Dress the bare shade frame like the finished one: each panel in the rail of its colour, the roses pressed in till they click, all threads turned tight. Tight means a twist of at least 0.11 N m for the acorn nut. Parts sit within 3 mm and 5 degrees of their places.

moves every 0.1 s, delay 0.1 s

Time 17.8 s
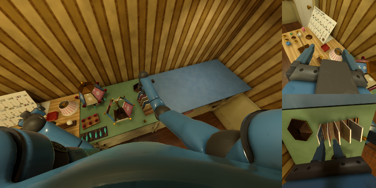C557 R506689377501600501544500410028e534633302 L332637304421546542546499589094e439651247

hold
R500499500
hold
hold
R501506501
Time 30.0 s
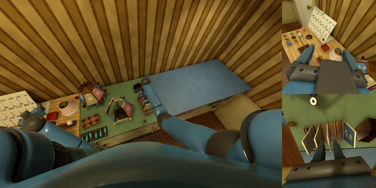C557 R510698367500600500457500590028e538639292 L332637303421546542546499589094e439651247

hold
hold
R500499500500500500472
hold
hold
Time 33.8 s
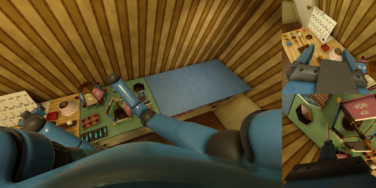C557 R456666364496596526485525404003e513629293 L332637303421546542546499589094e439651247

R478497489497473495500
R481501488498475496500
R486507490499482497500
R492511493499489498500
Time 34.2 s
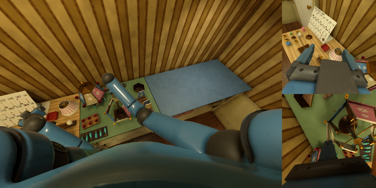C557 R446666360494598521524522406003e508625294 L332637303421546542546499589094e439651247

R497507497499495499500
hold
hold
R501500500
R501502500
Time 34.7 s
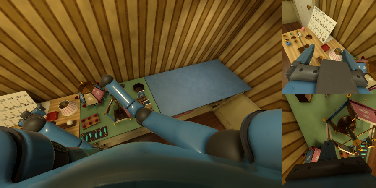C557 R445668359494598519531520407003e506624294 L332637303421546542546499589094e439651247

R500504500
R500506500
R500506500501500501500
R501505499
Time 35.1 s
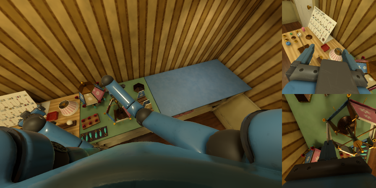C557 R445670359494598519531520407003e507624294 L332637304421546542546499589094e439651247

R501505499
R500505499
R500505499501500500500
R500505499
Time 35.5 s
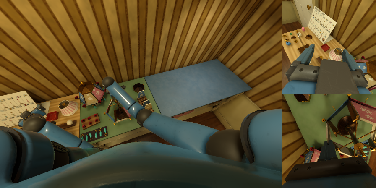C557 R445673358493598520531521407003e507626293 L332637304421545542546499589094e439651247

R501505499
R501504499501500500500
R501502499
hold
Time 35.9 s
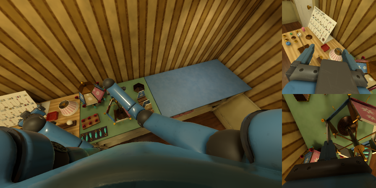C557 R445675358493597521531522408003e508627292 L332637303421546542546499589094e439651247

hold
hold
R500501500500500500510
hold
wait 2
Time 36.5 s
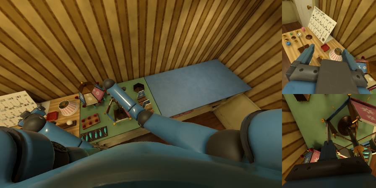C557 R445675358493597522531523408008e508627292 L332637304421545542546499589094e439651247

hold
hold
R501499499
R502499495
R503499492
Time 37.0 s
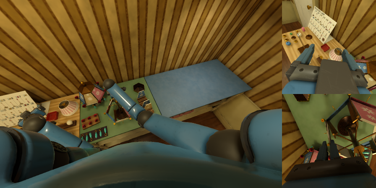C557 R446675358493597522531523408013e509627291 L332637303421546542546499589094e439651247

R503499491
R503500492
R501500495
hold
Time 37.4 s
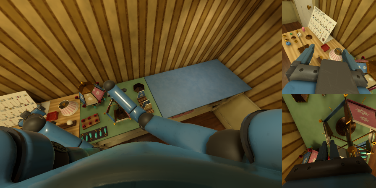C557 R447675354493597522531523408013e510630289 L332637304421545542546499589094e439651247

hold
R501491497
R502481495
R503479503499499500500
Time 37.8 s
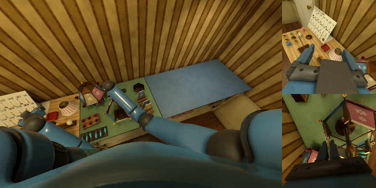C557 R447673353493597522531523408013e510630288 L332637303421546542546499589094e439651247

R503483516498499499500
R506494533498500498500
R512505543497499498515
R525512537496498499500
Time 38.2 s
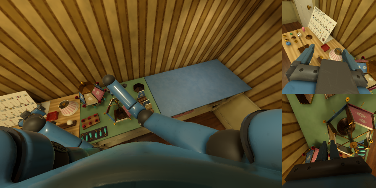C557 R448667361494598520532521408013e508625295 L332637304421545542546499589094e439651247

R538514525496498499500
R546516517495497498500
R548515513495497498500
R548516515496497498500
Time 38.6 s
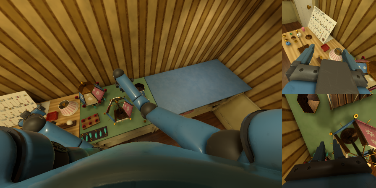C557 R463673373496599513536513408028e514623302 L332637303421546542546499589094e439651246

R545517519496498498500
R545517518495498498500
R547516515495497498500
R546516513496497499500
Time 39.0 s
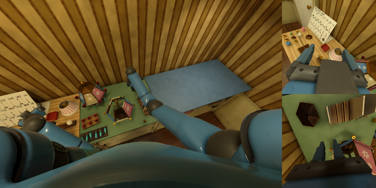C557 R484680381498600506540506408028e523624307 L332637304421545542546499589094e439651247

R541516511497498499500
R527517507498499499500
R513516503
R504510501
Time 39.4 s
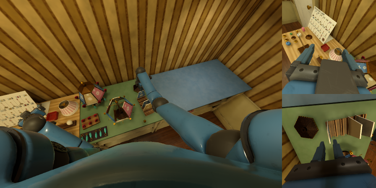C557 R500688385500600500543500410028e530623311 L332637303421545542546499589094e438651247

hold
hold
hold
R499506499
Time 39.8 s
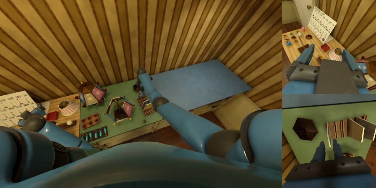C557 R502691386500600500543500410028e531623311 L332637303421546542546499589094e439651247

R498513500
R499514500
R499513500500499500500
R499512500
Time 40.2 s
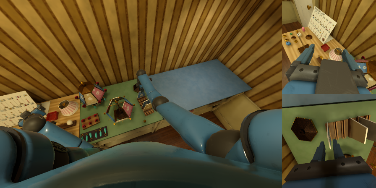C557 R501695386500600500543500410028e530622312 L332637304421545542546499589094e439651247

R500509499
R500505499
hold
hold
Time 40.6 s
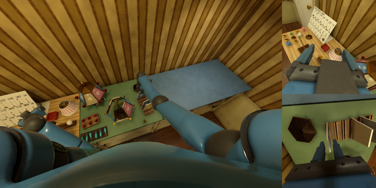C557 R501699385500600500543500410028e530621313 L332637303421546542546499589094e439651247

R500499500500500500472
hold
hold
hold
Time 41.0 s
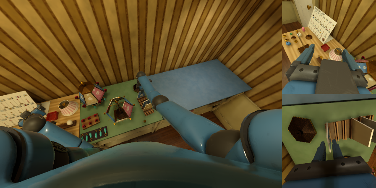C557 R501699385500600500543500410017e529621313 L332637303421546542546499589094e439651247

hold
hold
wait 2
R500489500
R500478499500501500500
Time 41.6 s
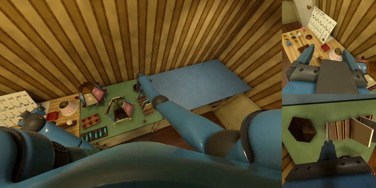C557 R501699385500600500543500410003e529621313 L332637303421546542546499589094e439651247

R498471496498503501500
R495466491494507502500
R488461484489513503500
R481458478485520504500
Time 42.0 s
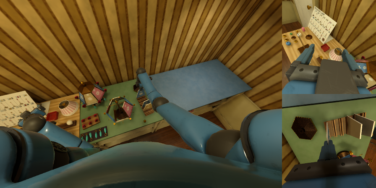C557 R500687384498600497538497408003e530623311 L332637304421545542546499589094e439651247

R476460480484524505500
R472464487485526506500
R469467497487527508500
R468467505488526509500
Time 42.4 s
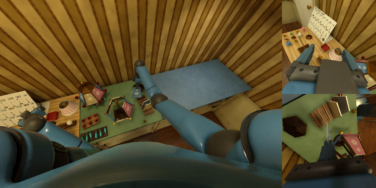C557 R490670376486597478507478403003e528618315 L332637304421545542546499589094e439651247

R472461509485521509500
R475454508483514509500
R471455502487510507500
R465461495494508504500
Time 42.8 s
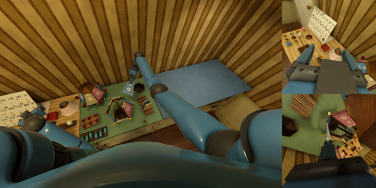C557 R477653379466587464481456412003e526604325 L332637303421545542546499589094e439651247

R458471488500507501500
R454479482504508500500
R454486475506510500500
R457490471507510500500
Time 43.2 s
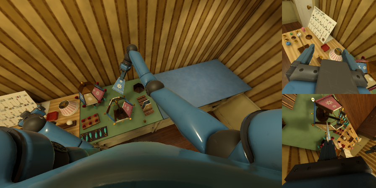C557 R460640374459585467472454416003e519602322 L332637303421546542546499589094e439651247

R463493466506510500500
R467496461505510500500
R472501457503509499500
R477507454502508498500
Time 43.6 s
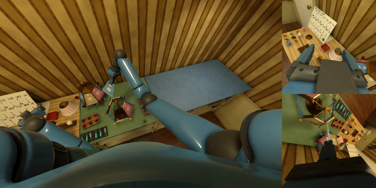C557 R444637362456587481460461417003e512615309 L332637303421546542546499589094e439651247

R483516454500508495500
R489526456498507491500
R496534461497505488500
R502540466497503486500
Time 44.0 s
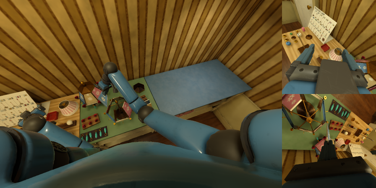C557 R435643339461591488445467423003e509625296 L332637304421546542546499589094e439651247

R506543471497502485500
R508542476498501486500
R507533485498500490500
R505523492499499494500
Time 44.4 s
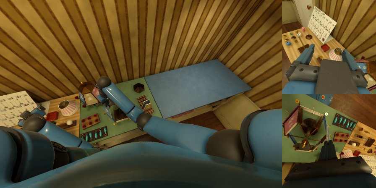C557 R436659327478597486437475426003e507629287 L332637303421546542546499589094e439651247

R502511497
hold
hold
R500500500
R500502500
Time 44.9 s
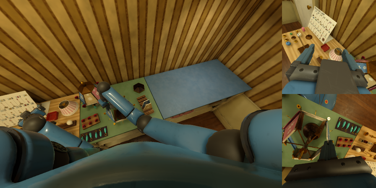C557 R438668324486598485436479426003e507630286 L332637303421546542546499589094e439651247

R500504501499501500500
R500505501
R500505501
R500505501
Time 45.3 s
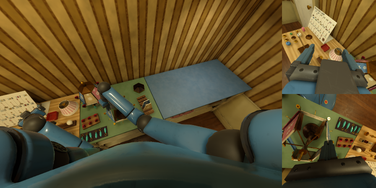C557 R438670324486598484435479427003e508630286 L332637304421546542546499589094e439651247

R501505501
R501505500
R501505500
R501505501499500501500
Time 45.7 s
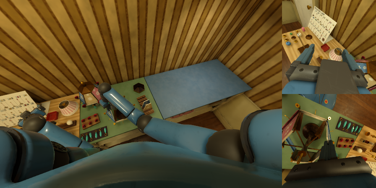C557 R438672325486598484435479427003e508630286 L332637304421546542546499589094e439651247

R501505501
R501504501
R501502501
hold
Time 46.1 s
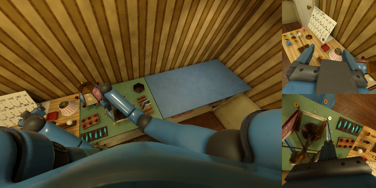C557 R438674325485597483436477427003e509630286 L332637303421546542546499589094e439651247

hold
R500500500500500500510
hold
hold
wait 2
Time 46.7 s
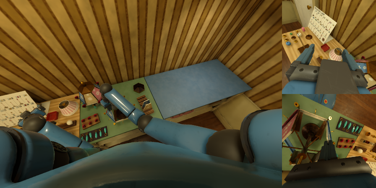C557 R438675325485597483436477427005e509630286 L332637304421545542546499589094e439651247

hold
R501500501
R504499503
R506499506
R507500507
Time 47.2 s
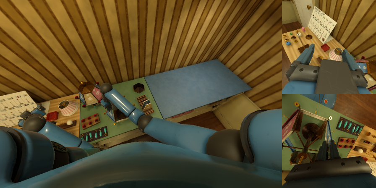C557 R439675326485597483436477427013e509631286 L332637304421546542546499589094e439651247

R506500506
hold
hold
hold
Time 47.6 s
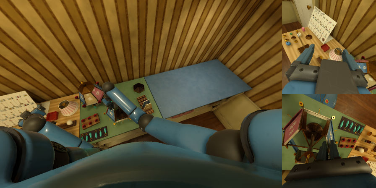C557 R441675328485597483436477427013e510631287 L332637303421546542546499589094e439651247

R502490502
R504481504500501500500
R501478500500507502500
R497481491500513504500
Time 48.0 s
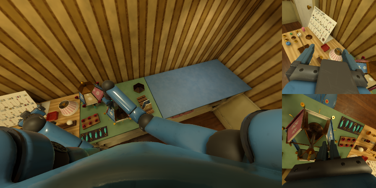C557 R442670329485597483435477427013e510630288 L332637304421546542546499589094e439651247

R495489482500520505500
R497496480500526505515
R509500489500529504500
R524502503501528502500
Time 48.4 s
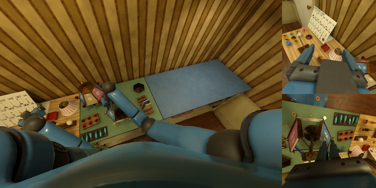C557 R441665323474596489419473449013e514636282 L332637303421546542546499589094e439651247

R538503517502525499500
R545503525503522496500
R548503527502522495500
R548504526500522495500
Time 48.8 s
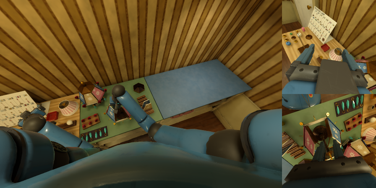C557 R455666329473596503405474483028e524642278 L332637304421545542546499589094e439651247

R545507523499524496500
R541510520497528497500
R538513518496529498500
R537515518495529498500
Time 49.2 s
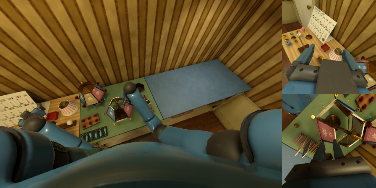C557 R473669338480598509403479515028e532645277 L332637303421546542546499589094e439651247

R540518519494528496500
R543519520494528495500
R544518521494528495500
R544518522494528494500
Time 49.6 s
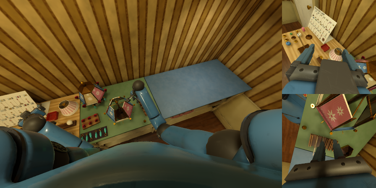C557 R493677348490599507422488561028e537645279 L332637304421546542546499589094e439651247

R542519521495526495500
R536520518496523496500
R524520512498515497500
R513517506499507499500
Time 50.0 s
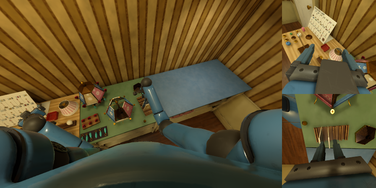C557 R511686357499600501451499587028e541644284 L332637303421546542546499589094e439651247

R505510502500503500500
hold
hold
hold
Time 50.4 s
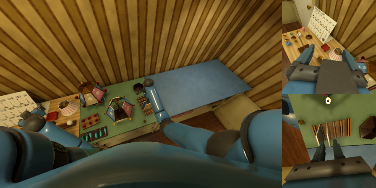C557 R514690359500600500458500591028e542644284 L332637304421546542546499589094e439651247

R500507499
R500514499
R500515499500499500500
R500513499
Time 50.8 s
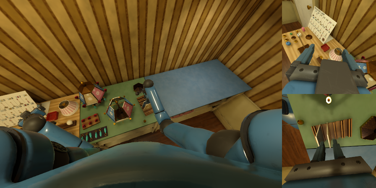C557 R514693358500600500457500590028e542644284 L332637303421546542546499589094e439651247

R500512499
R500510500
R500506500
hold
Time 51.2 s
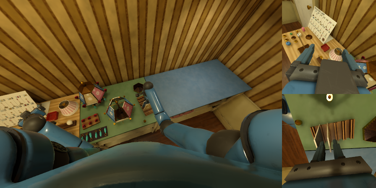C557 R514699358500600500457500590028e542644283 L332637304421546542546499589094e439651247

hold
R500499500500500500472
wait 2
R500500500
hold
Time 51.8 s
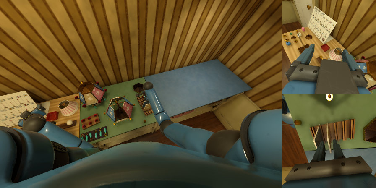C557 R514699358500600500457500590024e542644283 L332637304421546542546499589094e439651247

hold
hold
hold
R500489500
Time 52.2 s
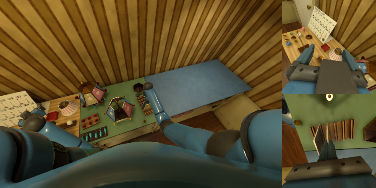C557 R514699358500600500457500590003e542644283 L332637304421545542546499589094e439651247

R500477500500499500500
R497470500500495499500
R493468500501489498500
R487471501502481497500
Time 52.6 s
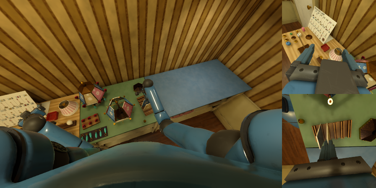C557 R513689358501600501452499588003e541644284 L332637304421545542546499589094e439651247

R483476502503473495500
R481480503504470495500
R481483503505470496500
R480484503505470496500
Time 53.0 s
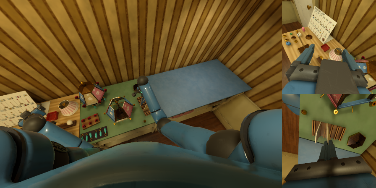C557 R506679359506600508421500561003e537642286 L332637303421546542546499589094e439651247

R478482504505470496500
R476480503504470497500
R473478501504470497500
R471480500504469497500
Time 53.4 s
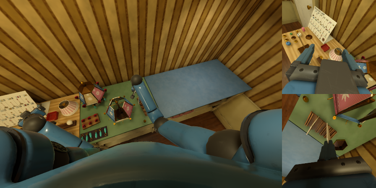C557 R496671361505598517402502520003e532641286 L332637304421545542546499589094e439651247

R471485500503469497500
R471492499502470497500
R471498498501470496500
R471500496499470494500
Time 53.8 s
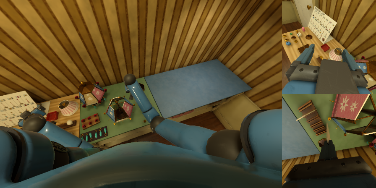C557 R483666360501597523404507474003e527639287 L332637304421546542546499589094e439651247

R470501494497471491500
R470499491495474488500
R472498488494478487500
R479503490495484489500
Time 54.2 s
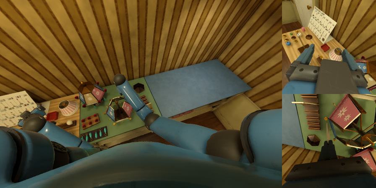C557 R469666357507598518425517436003e518634290 L332637303421545542546499589094e439651247

R487509493497490493500
R495507497
hold
R501500500500500500500
